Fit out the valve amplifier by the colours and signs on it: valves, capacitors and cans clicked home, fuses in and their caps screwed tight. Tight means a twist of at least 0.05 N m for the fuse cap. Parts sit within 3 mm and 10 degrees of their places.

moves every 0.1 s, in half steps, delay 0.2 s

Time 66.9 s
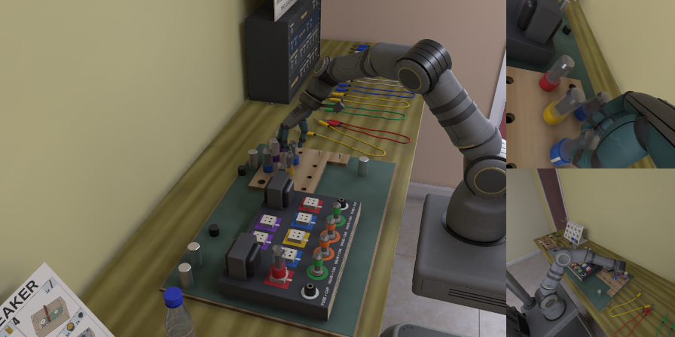C534 R519675538500600500406500467020t513524604i518557605m503556605e581601488

R499414492500506500500t500508498m501496498
R498384480500510500500t500506498i500496499m501497499
R497370463500512500500t499508498i500495499
R495368444500514500500t500509498m500496499
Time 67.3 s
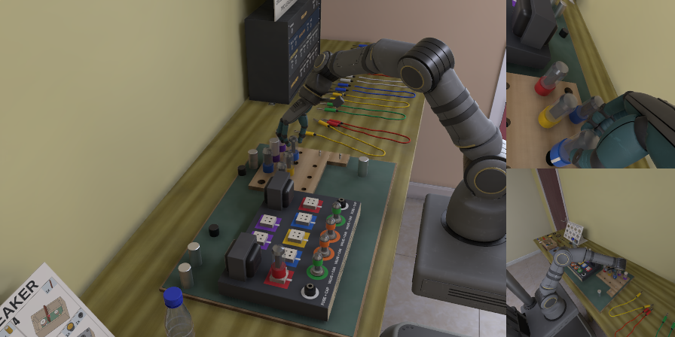C534 R519667538500600500405500469020t513523604i517557605m503556605e585598486

R492378418500514500500t500510497i500494498
R490394396500514500500
R488424376500514500500
R487452362499514502500
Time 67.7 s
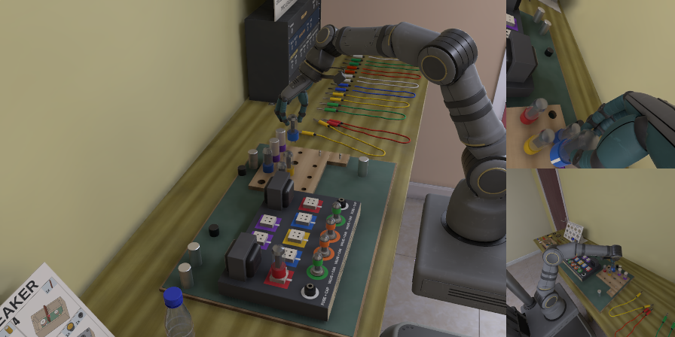C534 R518649530500600500403500475021t513523604i518556605m503556605e592593480

R486478354499514502500
R486492351499514502500
R486502348498514499500
R484508347498514499500
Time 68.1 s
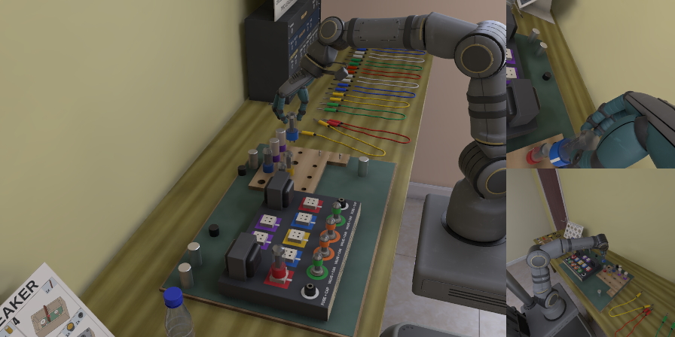C534 R516640510500600500402500483020t513523604i518556605m503556605e606588474

R484512347500514500500
R484516347499514502500
R486520348499516502500
R486526348499516502500
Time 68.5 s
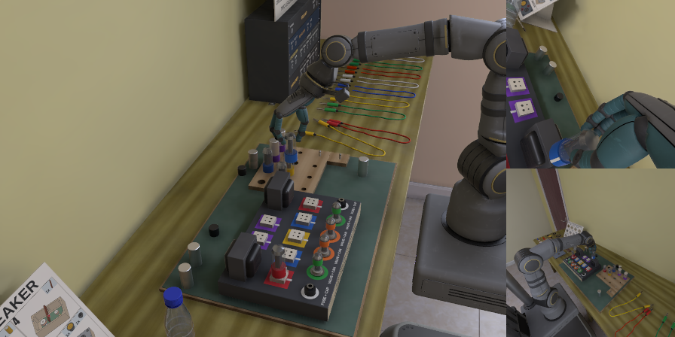C534 R514641486501600500400501490020t513523604i518556605m503556605e615586473

R486532351499516502500
R486540354499514502500
R487550362498514499500
R488560373498514499500
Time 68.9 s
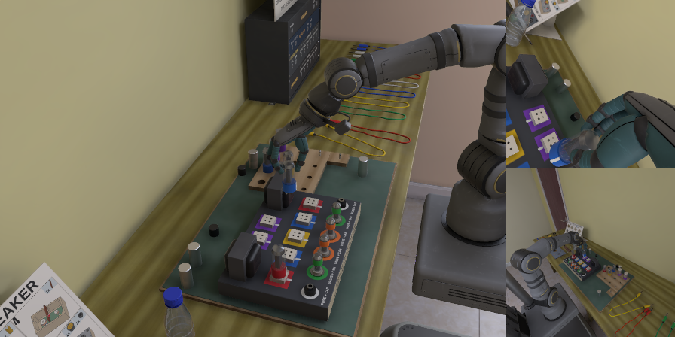C534 R512644462500600500400500498020t513523604i518556605m503556605e615586471

R491566404498512499500
R495566437499510502500
R497548469
Rt500508498i499495499
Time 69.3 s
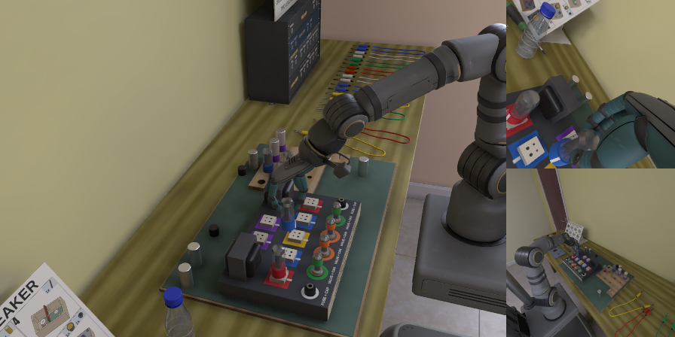C534 R510653442501600500400501506020t513523604i518556605m503556605e608587466

Rt500506499i499497499
R500502500
Ri500496499
hold
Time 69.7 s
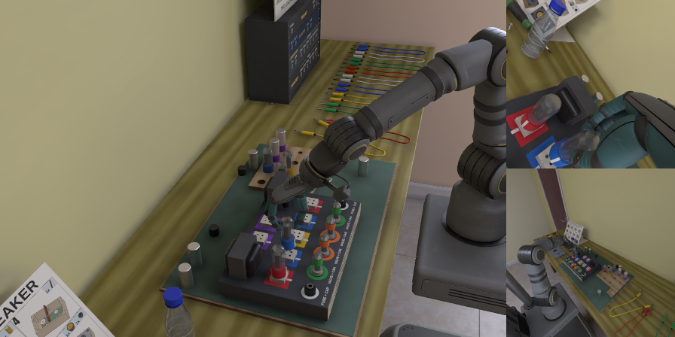C534 R509659438500600500400500508021t513523604i517556605m503556605e606588464

hold
R500506503
R500512503502498501500
R500518503
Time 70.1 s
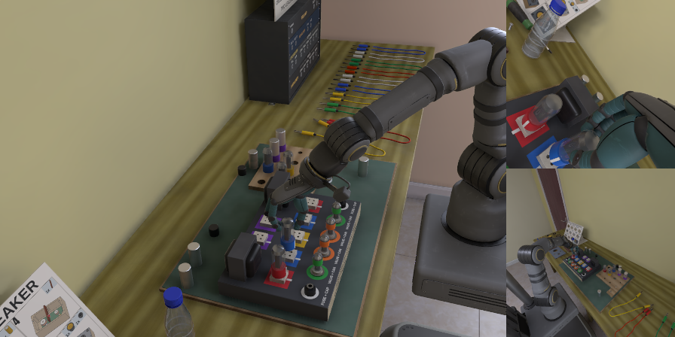C534 R509659437500600500400500508021t513522604i518556605m503556605e606588464

R499520502
R499520502500500500500
R499518502
R502514501
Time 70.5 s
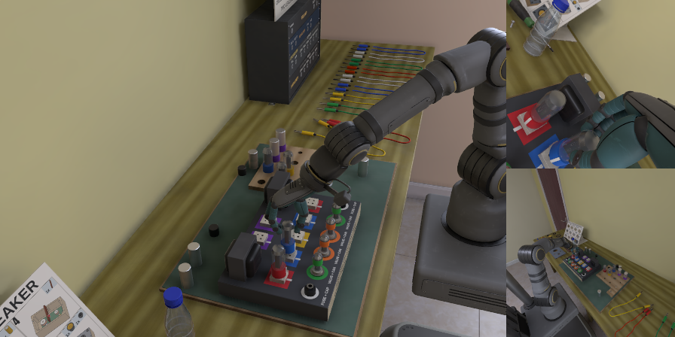C534 R509662438499600501400499507021t513522604i518556605m503556605e605588464

Rt501509498
Rt501510498i500495499
Rt501511498m501496498
hold
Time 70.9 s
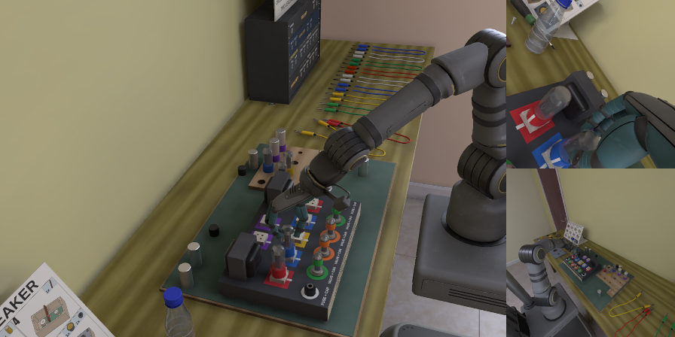C534 R509664437499600501400499508021t513523604i518556605m503556605e604588464

hold
R499500502t500505499i500497500m500497500
Rt500499500i499500500m499500500
R499498502i500501500m499501500
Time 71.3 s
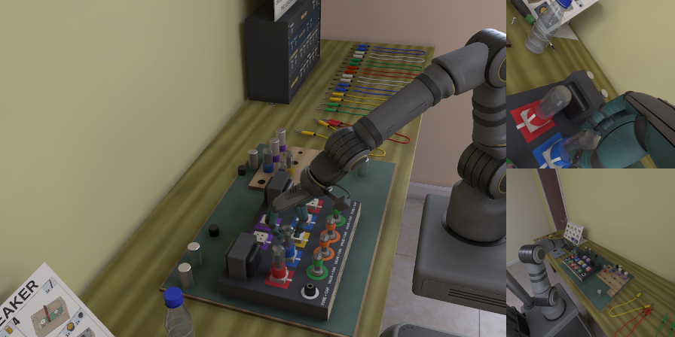C534 R509664437499600501400499508020t513523605i518556605m504556605e604588464

Rt500498500i500502500m500502500
R500494503t500498500i500502500m500502500
R500488503t500497500i500503500m500503500
R499466502i500501500m500502500
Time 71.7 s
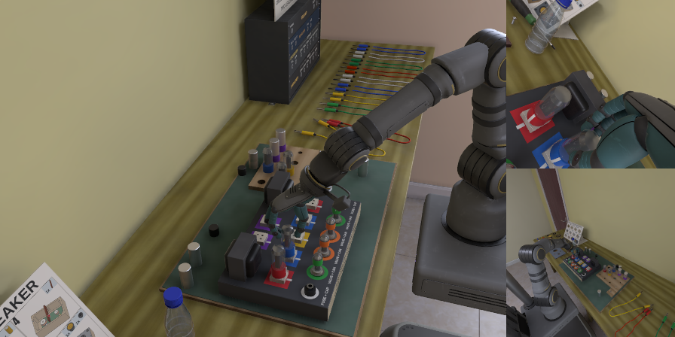C534 R509664437500600501400499508025t513521605i518558605m503558605e604588464

R502448501498500499500
R520454501
R536472501i500501500
R536496501
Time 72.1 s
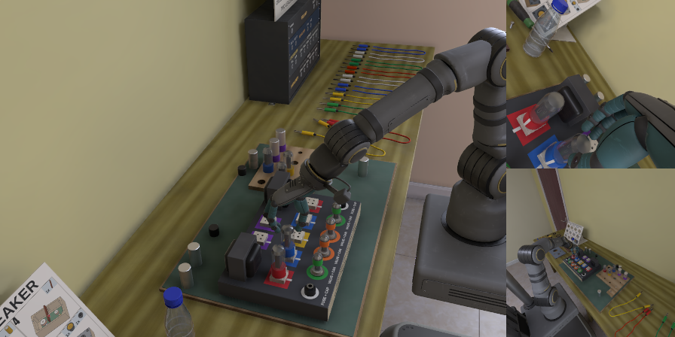C534 R509659437500600500400500508028t513519605i518560605m503560605e605588464

R523510501
R510516500
R504518501
R502522501
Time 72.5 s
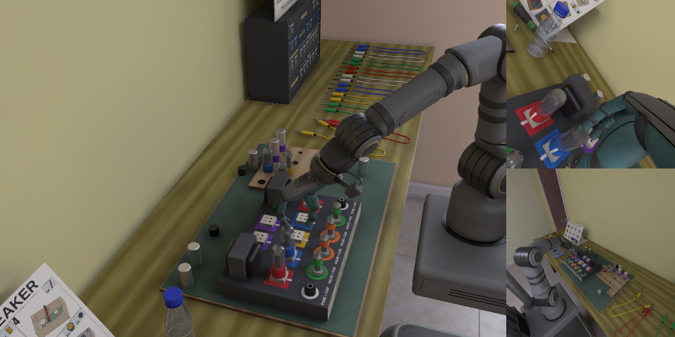C534 R514658437500600500400500508029t513519605i518560605m503560605e610587466

R502526501
R500526503m501502501
hold
Ri500501501m501503501
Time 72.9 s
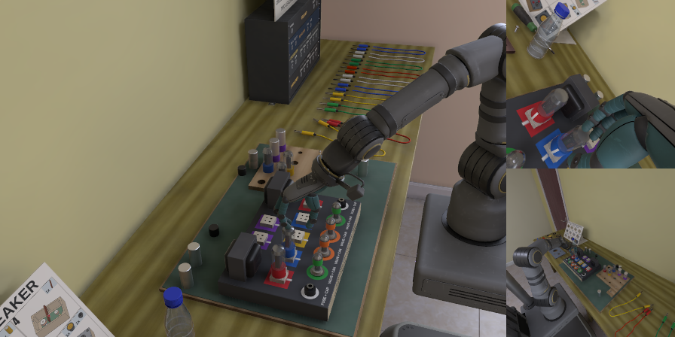C534 R514658437498600500400498507028t513519605i518559604m503559604e610587466

R502524501
Ri499501502
Rm501504502
R502520501t500497500i499503502m501506502
R500504503i500504501
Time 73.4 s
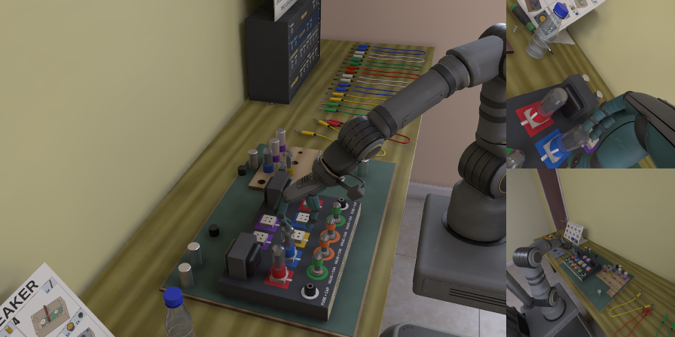C534 R514658437497600500400497508029t513519605i517561605m504560605e610587466

R501482508t500498500m500506501
R498458534499502494500
R494436567500504497500
R493438603i501499500m499498500
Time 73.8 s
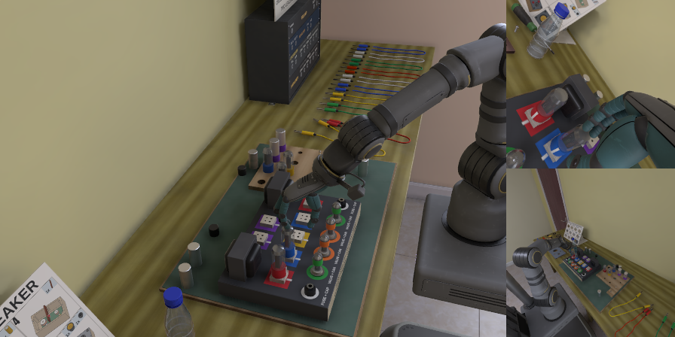C534 R515658437499600500400499507034t513516605i517562606m504563606e611587466

R491456627498504499500i501499499m499497499
R489478642501504498500
R490490647500506500500i500499499
R490498650500506500500
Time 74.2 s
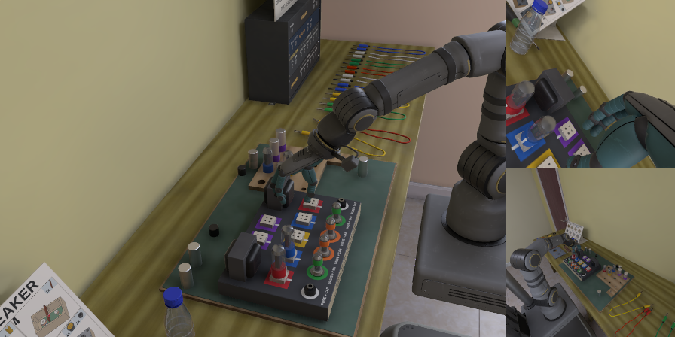C534 R514649450500600500400500509035t513516605i518563606m503564606e615586469

R489500652500506500500
R489506652500506500500
R490512650
R490524647500506500500
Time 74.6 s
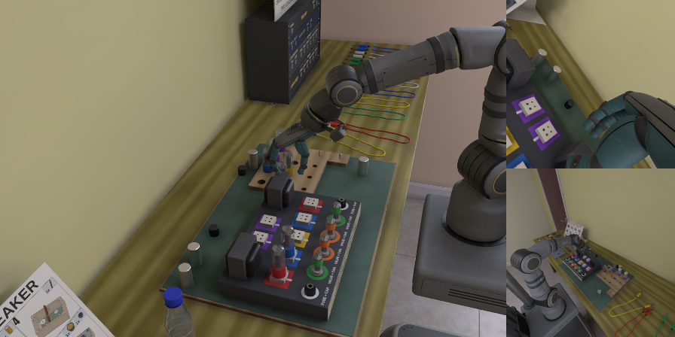C534 R512648473500600499401500512034t513516605i518562605m503563605e615586471

R491538643
R491556633502506501500e435512500
R493572619
R494574586502504501500
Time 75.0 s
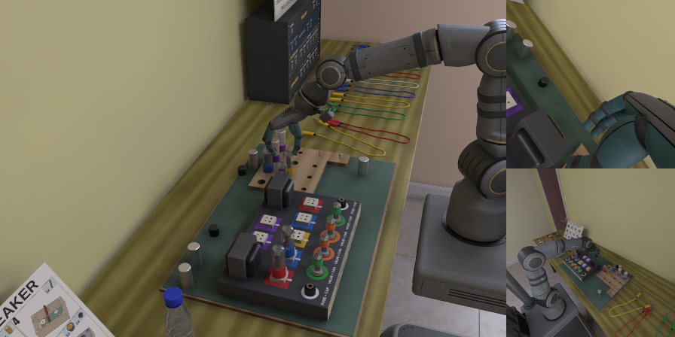C534 R510651496500600499401501515034t513516605i518562605m503563605e609587472

R497570554503504500500
R498550527
R501528511
hold
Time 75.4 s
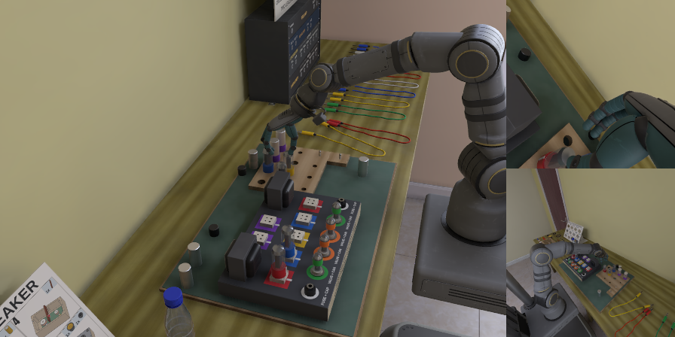C534 R509662511500600499402500517034t513516605i518562605m503563605e599589472

hold
hold
hold
R500518500
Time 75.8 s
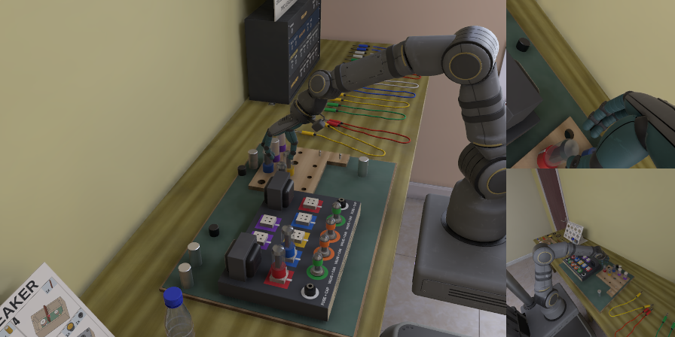C534 R509666512500600500402500518034t513516605i518562605m503563605e597590473

R499534502t500503500i500498500m500498500
R499550502t500505500i500496500m500495500
R499552502t500505500i500496500
R500540500t500505500i500496500m500495500
R500524500t500505500i500496500m500495500
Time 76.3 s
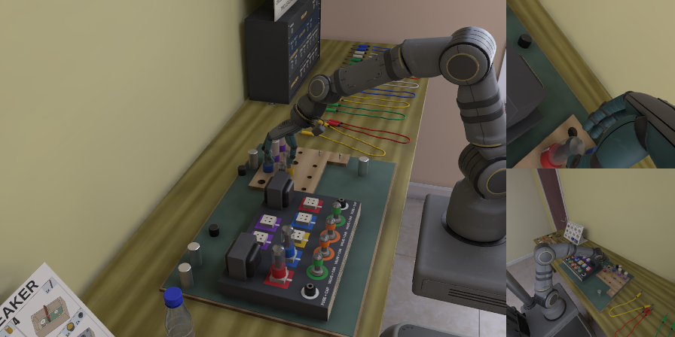C534 R509670512500600500402500518030t513518605i518561605m503561605e596591473

Rt500499500i500496500m500495500
Ri500498500m500498500
Rt500505499m500500499
Rt501511497i500497499m500500499
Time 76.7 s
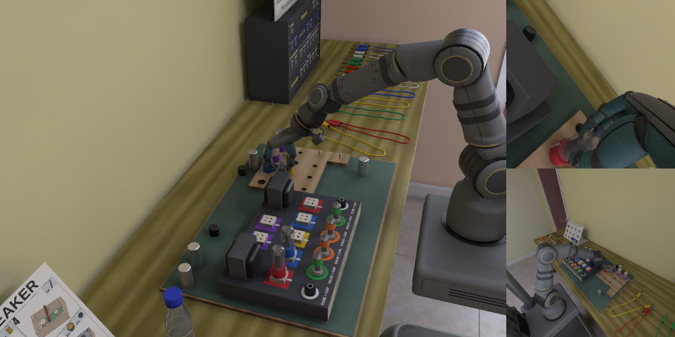C534 R509675512500600500402500518023t513521605i518556605m503556605e594591474

Rt501514496i500495498m500498499
Rt501512497
R499496502i499493498m501496499
R499480502499498502500t501509498
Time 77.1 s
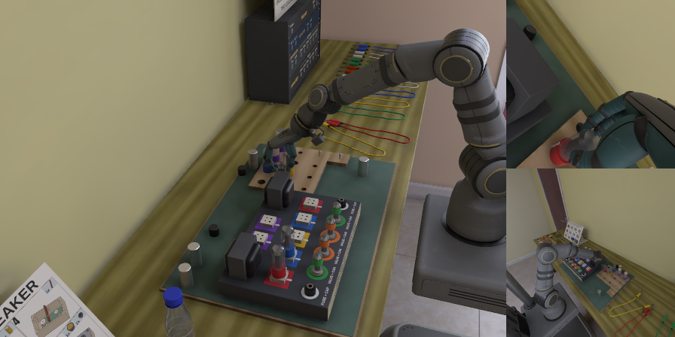C534 R509675512500600500402500518021t513524604i518557605m503557605e594591474

R500460500499492502500
R501438498500480500500m500496499
R504426495500466500500
R506418489500456500500
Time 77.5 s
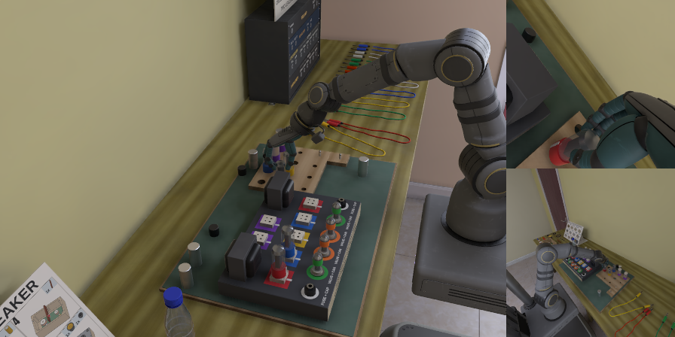C534 R509672512500600500401500516021t513523604i518556605m504556605e596591474

R510418482500450500500
R513418475500450500500
R517424467500450500500
R522430458500450500500
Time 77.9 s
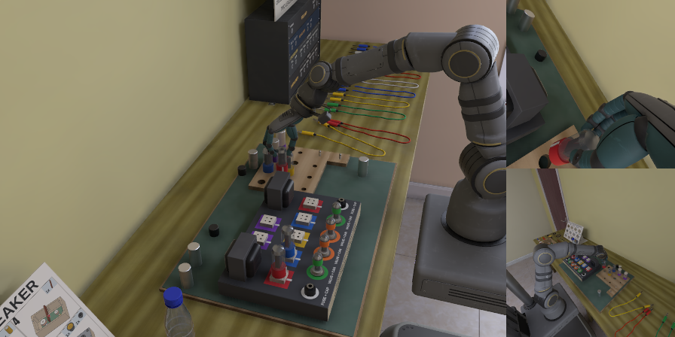C534 R510661511500600500400500497021t513523604i517556605m503556605e599590475

R525438451498448499500
R530452442498448499500
R535466436498448499500
R537484430500450500500
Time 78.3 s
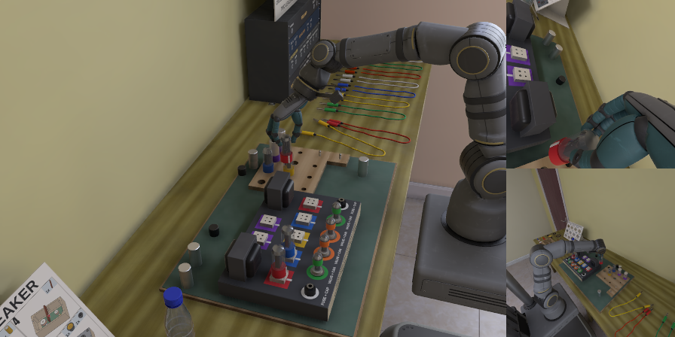C534 R513649504500600500406500466021t513523604i517556605m503556605e603588475

R539498428499450502500
R536514428499448502500t500510498i500494499
R535526433498448499500
R531540437498448499500
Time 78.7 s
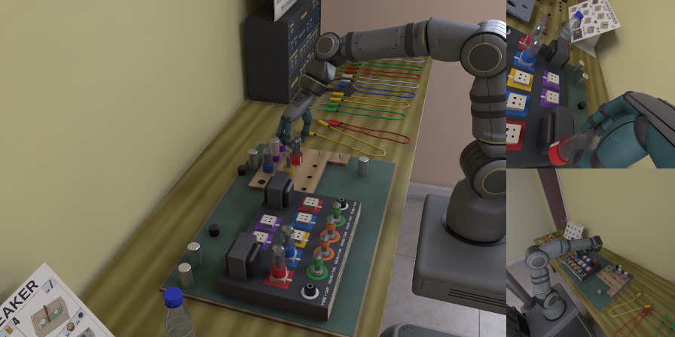C534 R518646494500600501417500445021t513523604i517556605m503556605e607588474

R526552446498450499500
R519560461500454500500
R512558476500460500500
R507542488500472500500
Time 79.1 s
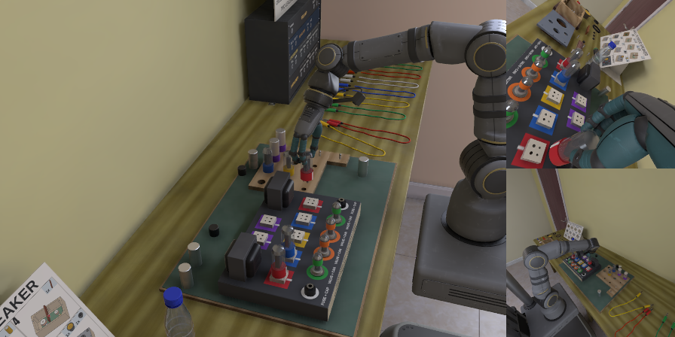C534 R524651484500600500435500424021t513523605i518556605m503556605e607587473

R503524497
hold
hold
hold
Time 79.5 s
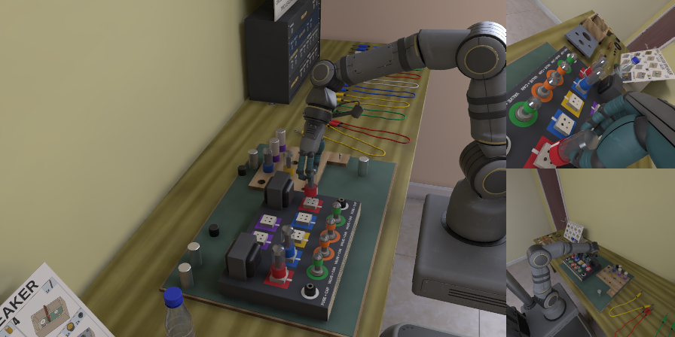C534 R525659481500600500450500413021t513523605i518556605m503556605e603588474

hold
R502506501499498502500
R500512503
R500518503
R499520502
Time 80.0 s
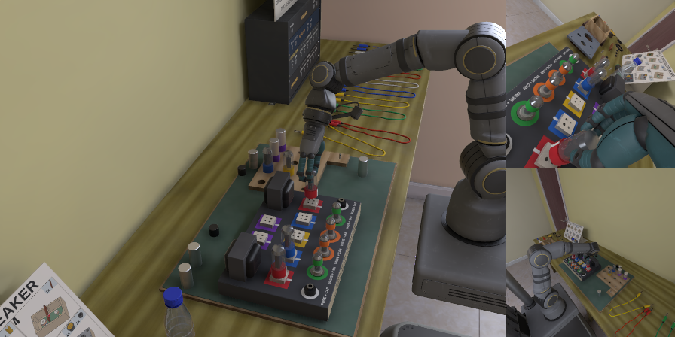C534 R525660481500600500451500413021t513523605i518556605m503556605e603588474

R500522500
R502520501
R502514501
hold
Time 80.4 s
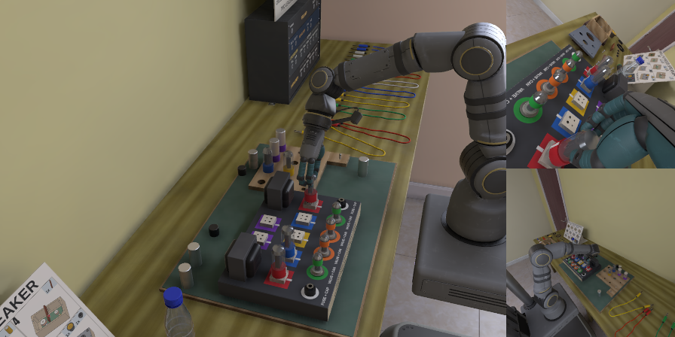C534 R525663481499600500451499413021t513523605i518556605m503556605e602589474

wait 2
R499500502t500505499i500497499m500498499
Rt501500500i500500501m500499500
R499498502t500499500i500501500m500501500
R499496502t500498500i500502500m500502500
R499494502t500498500i500502500m500503500
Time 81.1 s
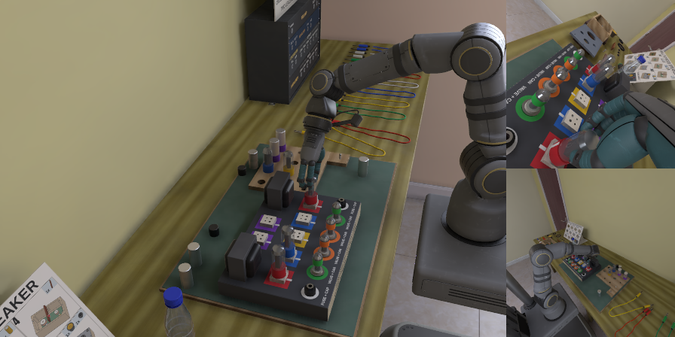C534 R525664481499600500451499413022t513522605i518557606m503556605e601589474

R499488502t500497500i500503500m500503500
R500468500
R502450504501500498500
R510454519
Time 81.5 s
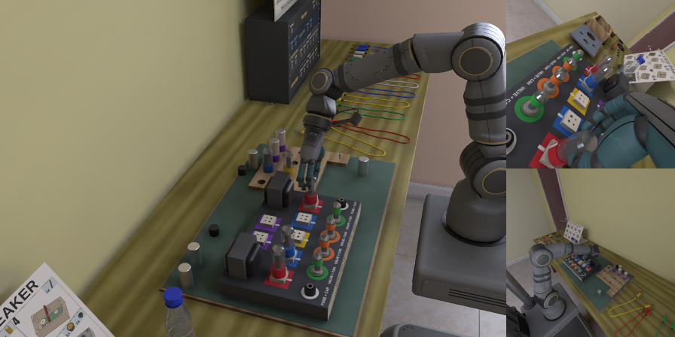C534 R525663481499600500451499413027t513519605i518560606m503560605e601589474

R519474534
R517496532
R512512523
R505518509
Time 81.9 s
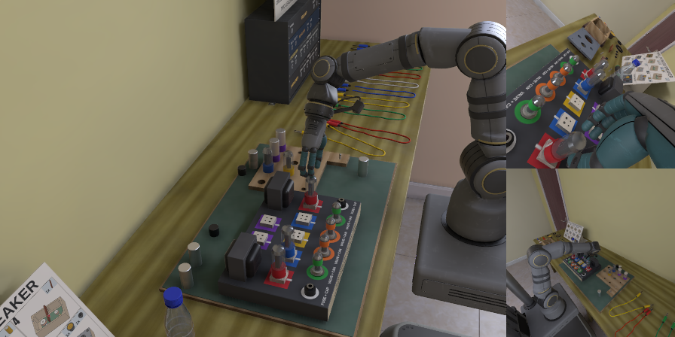C534 R527657484500600500451500413029t513518605i518561606m503560605e604588474

R502520504
R500522503
R500526503
R499526502m500501501
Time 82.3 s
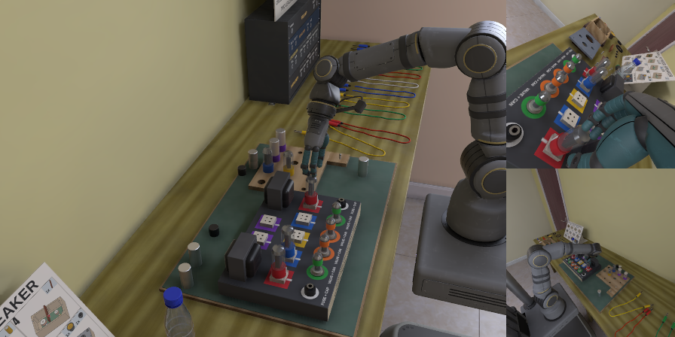C534 R528658485499600500451499413029t513518605i518560605m503560605e604588474

Rm500502501
hold
Ri500501501m501503501
hold
R500524503m501503502
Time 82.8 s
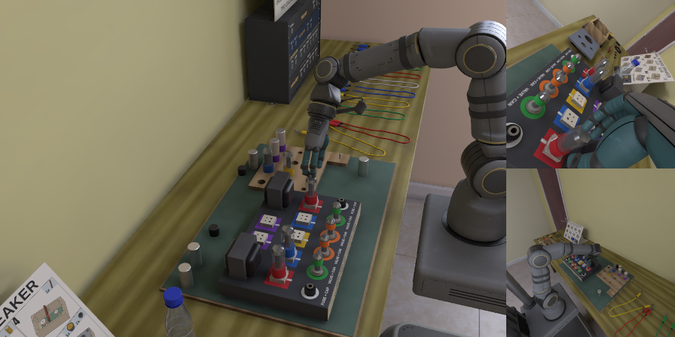C534 R528658485498600499451498413029t513518605i518560605m503559604e603588474

R500520503t500498500i500503502m501506502
R500504503504498495500i500504502
R498482509504496495500m501507502
R488462534503488497500
R476444566501480498500i500502500
R465454601501472498500i500499499m499498499e409534528
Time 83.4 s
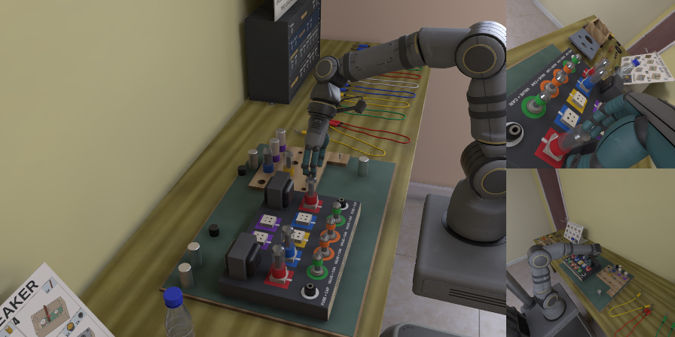C534 R528658486499600499452499412033t513517605i518562606m504563606e603588475

R459478625501468498500m499497499e385554545
R454506636501466498500m499497499
R453526638500466500500
R458548632500466500500
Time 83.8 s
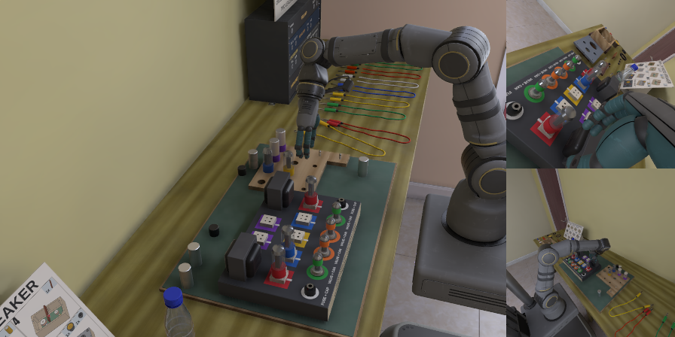C534 R524651498500600500463500407035t513516605i518563606m504564606e592593478

R464566616499466502500
R475574586499472502500
R484570554500478503500
R493548528502486501500
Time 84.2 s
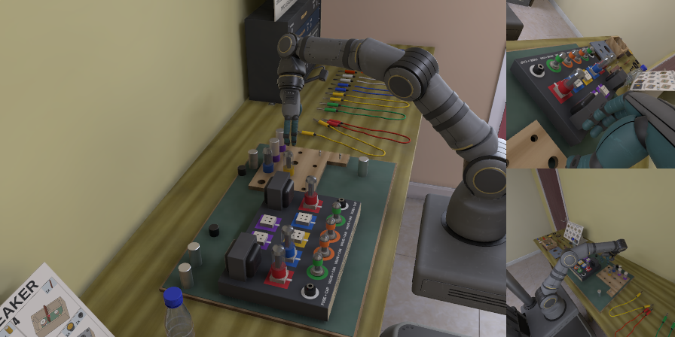C534 R516658520501600500483500401034t513516605i518563606m503563605e573612495

R497526510
hold
hold
hold
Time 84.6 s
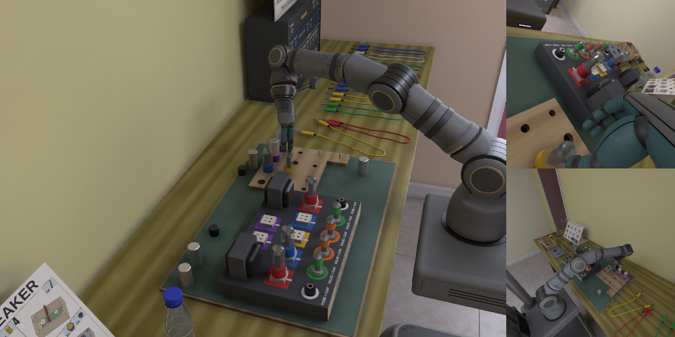C534 R515665525500600500491500400034t513516605i518563606m503563605e571618499

hold
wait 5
R500500500500538500500
R500500500500574500500
R502500501500606500500e546414445
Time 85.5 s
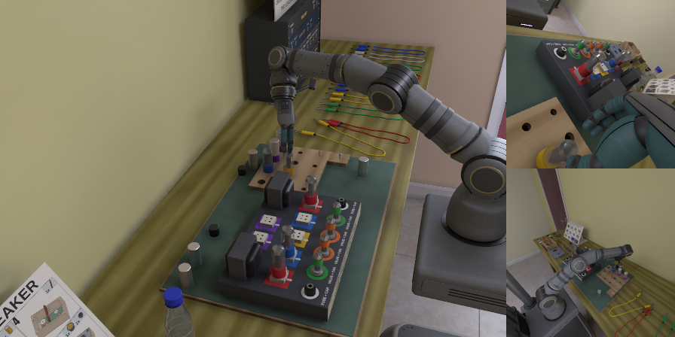C534 R515666525500600500491500400034t513516605i518563606m503563605e571618498

R502498501500616500500
R502498501500622500500
R502498501500622500500
R503500500500622500500
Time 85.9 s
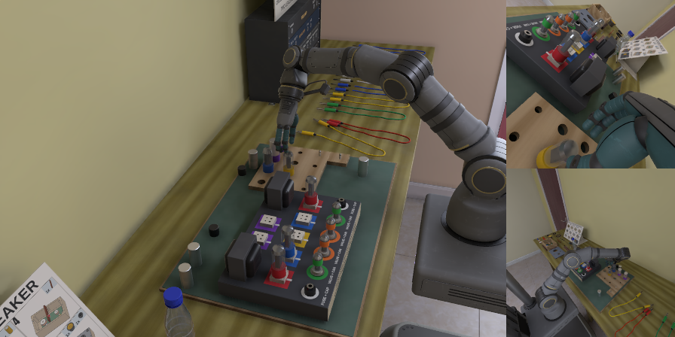C534 R514666525500600500448500414034t513516605i518563606m503563605e576607492

R503500500500622500500
R503500500500622500500
R502500501502622501500
R502500501502622501500e545474439
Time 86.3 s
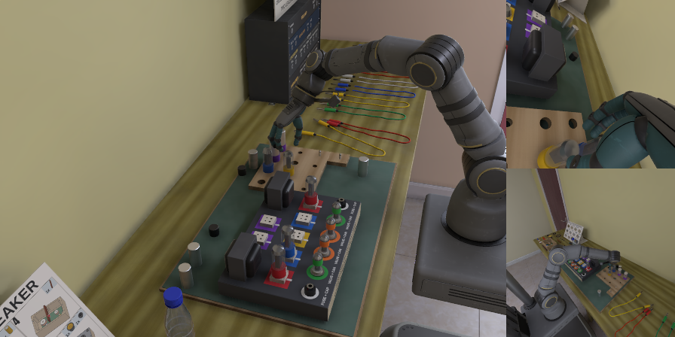C534 R514666525501600500407501464034t513516605i518563606m503563605e587596481

R500500503502624501500
R499500502502622501500
R497498503502622501500
R495494503503622503500e425560365
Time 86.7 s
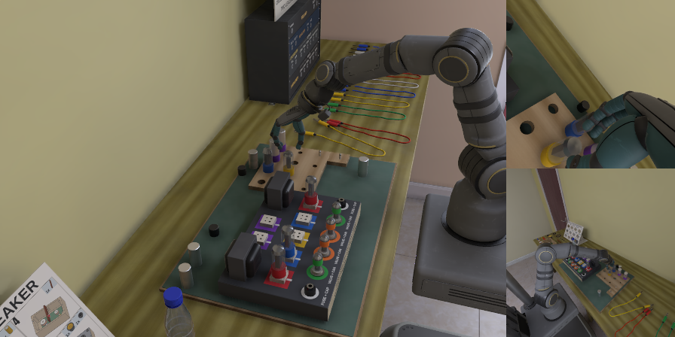C534 R515667525502600499407502538034t513516605i518563606m503563605e594591469

R495492503506620502500
R495498503506602502500
R492510504504580501500
R496526505503550500500
